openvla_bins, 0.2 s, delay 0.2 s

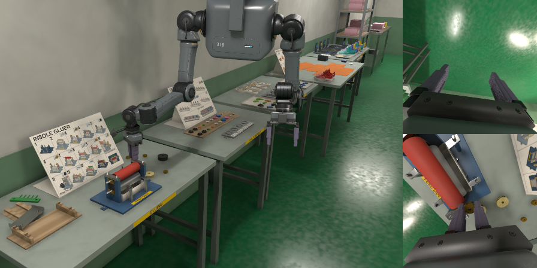R -319 105 1705, -3 92 38, -61 -32 72, 23. L 324 35 1453, -4 100 3, 95 5 -31, 94. Base. Camera 908, 2 -92 -38

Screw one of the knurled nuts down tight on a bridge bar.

128 128 128 128 128 128 97 128 128 128 128 128 128 255 128 128 128
